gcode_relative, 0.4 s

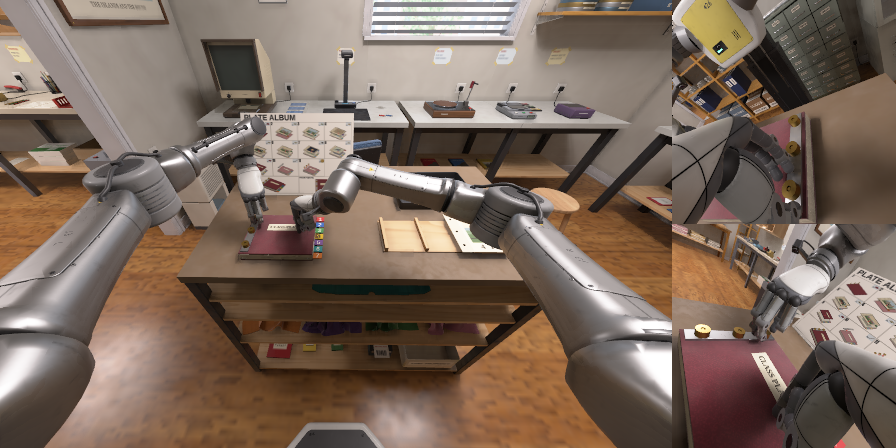R 638 111 43, 1 18 -98, 77 63 12, 0, tips 22 47 87, 19 50 134, 7 47 80, -11 44 72. L 695 260 53, -1 0 -100, 91 42 -1, 33, tips 15 -26 134, 26 -75 135, 6 -75 135, -11 -44 71. Base. Head 0 42. Camera 139 1 517, 74 0 -67, 0 -100 0

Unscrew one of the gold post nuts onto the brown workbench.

T1 M100 (index) 0.0 0.9 0.9
T2 G91 G1 X-0.1 Y-0.1 Z-0.4 A0.0 B0.0 C0.0 S19.5
T2 M100 (thumb) 0.5 -4.2 1.0
T2 M100 (index) 0.0 5.5 0.0
T2 M100 (middle) 0.0 6.2 0.0
